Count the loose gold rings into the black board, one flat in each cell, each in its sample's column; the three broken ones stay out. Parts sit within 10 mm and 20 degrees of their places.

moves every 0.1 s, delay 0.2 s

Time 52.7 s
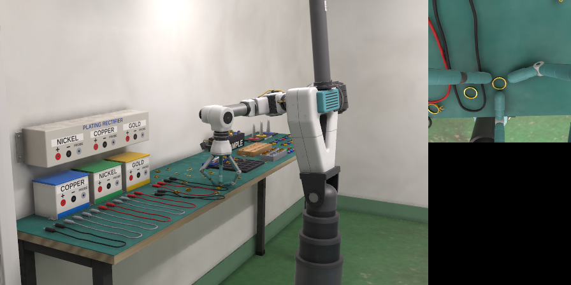C511 R508637718500600500587501549025t500481667i517509667m484509668e567559785

Rt500500501i499500500m501500500
Rt500502498i497498498m503498498
Ri496498497
Rt500504498i496498498m504498498
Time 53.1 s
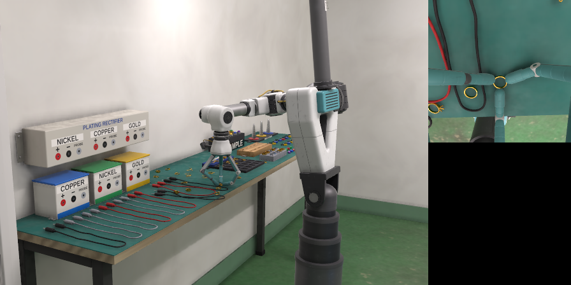C511 R508637718500600500587501549018t500485668i514508668m487507668e567559785

Rt500502500
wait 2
R500494499
R501487502
R501480513
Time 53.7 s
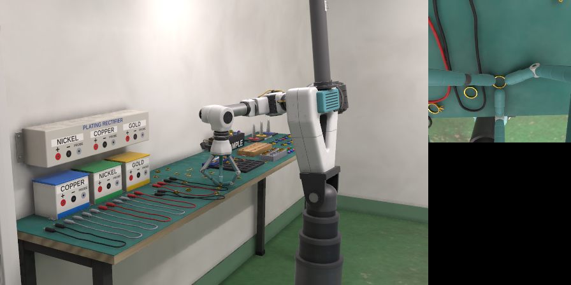C511 R508637718500600500587501549015t500487666i513508667m488507667e567559785

R502476527
R503479546
R505485562
R506491574500500499500
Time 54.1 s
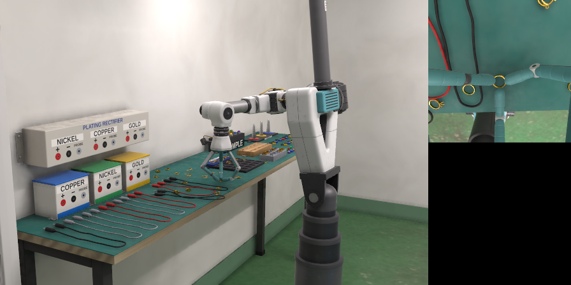C511 R509632722500600500587500549015t500486667i513508667m489507667e570557787

R506495579
R506498581
R506499581
R506499582e539494507
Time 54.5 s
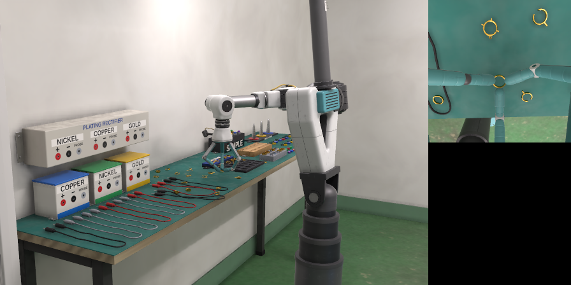C511 R510629743500600499587500549015t500486667i513508667m489507667e584554792

R506499581e533494505
R506501577e525496503
R505503570t500503498i497497499m502498499e519498502
R505507558
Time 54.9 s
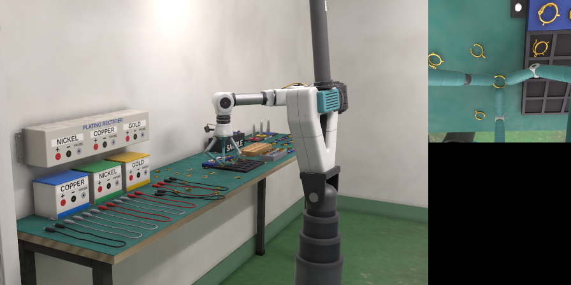C511 R512629770500600499587500549015t500486667i513508667m489507667e597552795

R504510545
R502512528
R501512514t500502499i498499499
R500508505t500501500i499500500m501499500
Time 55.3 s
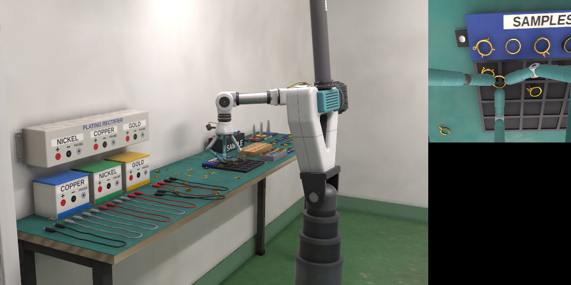C511 R513631790501600499587500549015t500486666i513507667m488507667e602552795

R501504500t500499500i500501500m499500500
Rt500498500i502501500m499501500
Rt500497500m498502500
Rt500497500i504501501m498502500
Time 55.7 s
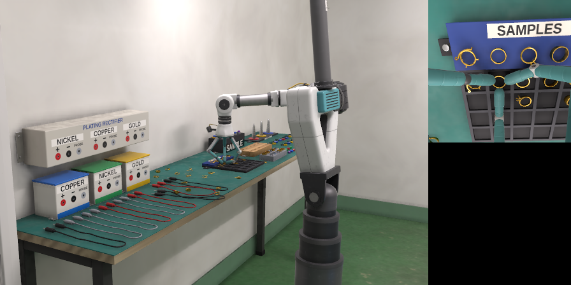C511 R513634794500600500587500549015t500486667i512508667m488506667e602553795

Ri505501501m498502500
Ri505501501
Ri505500501
Rm499500500
